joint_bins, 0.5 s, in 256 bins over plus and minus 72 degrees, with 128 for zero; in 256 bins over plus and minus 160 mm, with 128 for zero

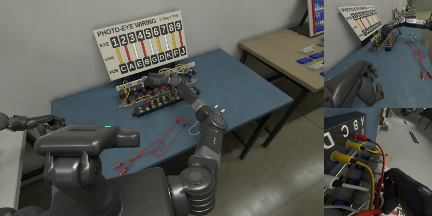R joints 70 35 -53 62 113 -35 -122, 746 -195 126, 91 12 -39, -7 99 13, 1, tips 15 34 106, 19 56 108, 7 45 62, -10 43 55, -22 42 51. L joints 87 75 -71 104 120 -67 0, 431 269 162, -27 -39 -88, -82 57 0, 8, tips 17 -30 106, 18 -64 108, 6 -43 74, -10 -40 66, -21 -40 59. Torso joints 244. Base. Camera -99 -124 785, 67 -10 -74, -21 -98 -6

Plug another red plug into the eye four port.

130 128 126 128 126 128 130 0 127 124 132 127 132 132 128 128 128 128 128 128 128 128 128 128 128 128 128 128 128 128 23 128 128 128 128 128 128 128 128 128 128 128 128 128 128 128 128 128 128 128
